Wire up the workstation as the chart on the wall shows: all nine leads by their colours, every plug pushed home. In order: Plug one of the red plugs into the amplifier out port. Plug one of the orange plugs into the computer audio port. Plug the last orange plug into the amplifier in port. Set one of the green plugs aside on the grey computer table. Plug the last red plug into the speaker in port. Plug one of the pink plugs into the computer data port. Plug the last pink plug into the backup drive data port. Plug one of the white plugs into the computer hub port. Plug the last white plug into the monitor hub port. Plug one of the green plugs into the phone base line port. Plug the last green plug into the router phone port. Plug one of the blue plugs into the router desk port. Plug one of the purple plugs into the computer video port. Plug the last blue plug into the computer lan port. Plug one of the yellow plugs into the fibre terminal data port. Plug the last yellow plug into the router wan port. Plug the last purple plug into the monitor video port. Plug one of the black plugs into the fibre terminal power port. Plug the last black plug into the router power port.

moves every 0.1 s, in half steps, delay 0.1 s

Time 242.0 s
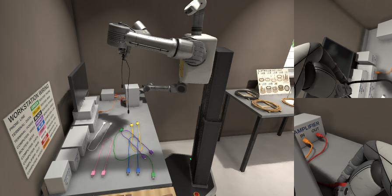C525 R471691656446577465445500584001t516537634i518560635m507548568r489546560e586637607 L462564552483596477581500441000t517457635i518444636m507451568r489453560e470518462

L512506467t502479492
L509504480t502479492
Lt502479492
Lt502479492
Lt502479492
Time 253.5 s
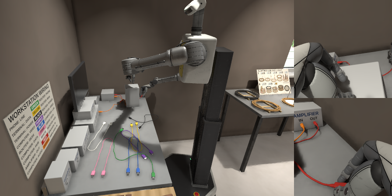C525 R491690672470586460420500560001t516537634i518560635m507549567r489546560e605618644 L470631620511599509559500420013t515470634i516429635m507453580r489457572e479567506

R487496491529478480500t500514495i502487495
R491496488531480482500t500512496i502489496
R493496486533482482500t500514496i502488496
R493496486533482484500t500512496i502489496
R495498488533480486500t500513496i502487495
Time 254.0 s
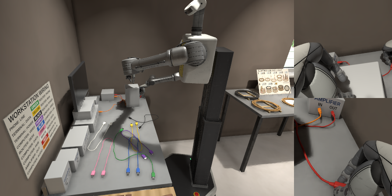C525 R488690671492598483410500543002t516537634i517560635m507549567r489546560e598618645 L470631620511599509559500420013t515470634i516429635m507453580r489457572e479567506

R497498488533478486500t500514495i503485494
R499498488531476488500t500513496i502487495
R501500488530474490500t500511497i502489496
R503500490530474492500t499506498i501493498
R503500490530472494500t499507498m500499501r500500501
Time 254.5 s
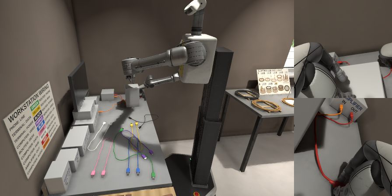C525 R488691669503599513402500522002t516537634i518560635m507549567r489546560e595619644 L470631619511599509559500420013t515470634i516429635m507453580r489457572e479567506

R503500490528470497500t499508498i501492497
R503500490526468499500t499508498
R503500490526468501500t499507498i501493497
R506502492524468503500t499509497i501492497
R506502492522468503500t500510497i502490497
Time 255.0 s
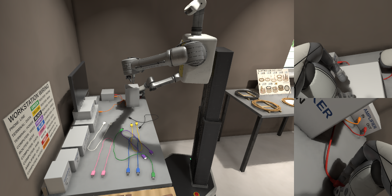C525 R488691668496591540401500490002t516537634i517560635m507548568r489546561e598618646 L470631620511599509559500420013t515470634i516429635m507453580r489457572e479567506

R506500494520470503500t499512497i502488496
R506502494518472503500t499513496i502486495r500500499
R506502496512476503500t500514495i503485494
R504500496508482504500t500515495i503484494
R504500498t500515495
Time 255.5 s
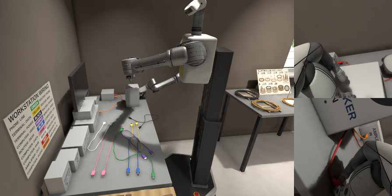C525 R488691668482584551406500467001t516537634i518560635m507548568r489546560e601616647 L470631620511599509559500420013t515470634i516429635m507453580r489457572e479567506

Rt500515496
Rt500515496
Rt499515495
Rt499515495
Rt499515495
Rt499514495
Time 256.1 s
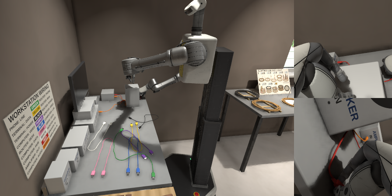C525 R488691668481584551406500466001t516537634i518560635m507548568r489546560e601615647 L470631619511599509559500420013t515470634i516429635m507453580r489457572e479567506

Rt499514495
Rt499514495
Rt500510497i502489496
Rt500503499i500497499
Rt500499500i500501500
hold
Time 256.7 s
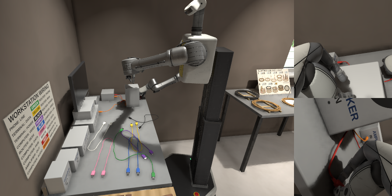C525 R488691668481584551406500466003t516536634i518561636m507548568r489546560e601615647 L470631620511599509559500420013t515470634i516429635m507453580r489457572e479567506

Ri500501500
Rt500499500i500501500
Rt500498500i500502500
hold
Ri500502500
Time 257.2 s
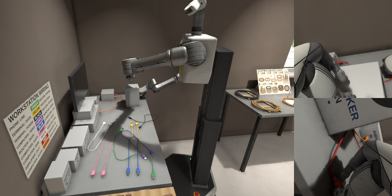C525 R489691668481584551406500466005t516534634i518562635m507548568r489546560e602615647 L470631620511599509559500420013t515470634i516429635m507453580r489457572e479567506

Ri500503500
hold
hold
hold
R500498494500506500500t501504500i499500501m499499512r500497511
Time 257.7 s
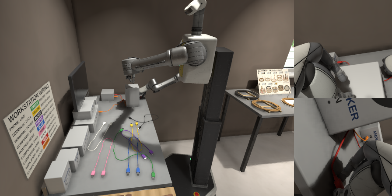C525 R489691668481584551406500466007t516533634i518564635m507548568r489546560e602616647 L470631620511599509559500420013t515470634i516429635m507453580r489457572e479567506

R498498492500512500500t501505500i499498501
R500498494502510500500t500503500i499499500
Rt500507498i501493497m500500502r500500502
Rt501515495i503485494m500500497r500501497
Rt501514495i502487495r500500497
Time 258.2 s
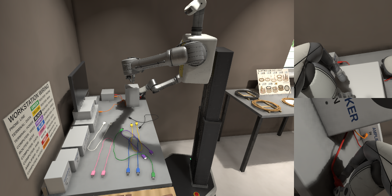C525 R488691667485584552404500472001t516537634i518561635m506547579r489544570e601618644 L470631619511599509559500420013t515470634i516429635m507453580r489457572e479567506

Rt500511497i501490497m500500497r500500497
Rt500511497m500500497r500500497
Rt500511497m500500497r500500497
Rt500511496m500500497r500500497
Rt500511496m500500497r500501497
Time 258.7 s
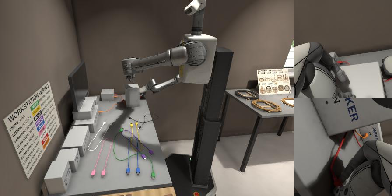C525 R488691667485584552404500472001t516537634i517561635m507548575r489544565e601618644 L470631620511599509559500420013t515470634i516429635m507453580r489457572e479567506

Rt500511496m500500497r500501497
R502494498t500511497m500500497
R504476498500490500500t500511497m500500497r500501498
R510456495500480500500t500511497m500500497
R514446491500470500500t500513496i502489496m500501497r500501499
